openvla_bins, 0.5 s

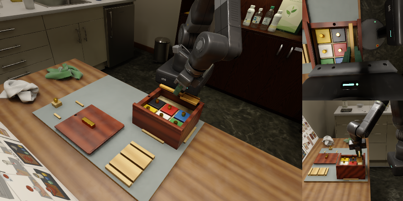R 104 -38 708, -30 54 79, 59 -55 60, 11. Base. Camera 539, 8 -79 -61

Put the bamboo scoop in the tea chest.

127 145 144 127 128 130 0 128 128 128
